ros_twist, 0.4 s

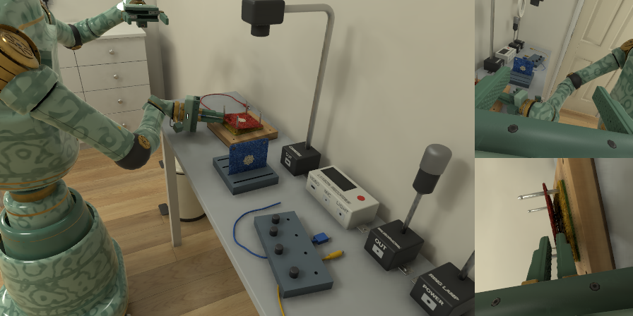R 596 -27 60, 94 -30 -16, -17 -2 -99, 9. L 429 207 328, 7 -100 -7, -100 -7 7, 110. Base. Camera 258 -960 558, 33 76 -55, 92 -38 4

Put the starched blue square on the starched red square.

right_twist: {linear: {x: -0.053, y: 0.005, z: 0.058}, angular: {x: -0.12, y: 0.14, z: 0.12}}
right_gripper: {position: 0.024}
left_twist: {linear: {x: 0.000, y: 0.000, z: 0.000}, angular: {x: 0.00, y: 0.00, z: 0.00}}
left_gripper: {position: 0.110}
cmd_vel: {linear: {x: 0.000, y: 0.000}, angular: {z: 0.000}}
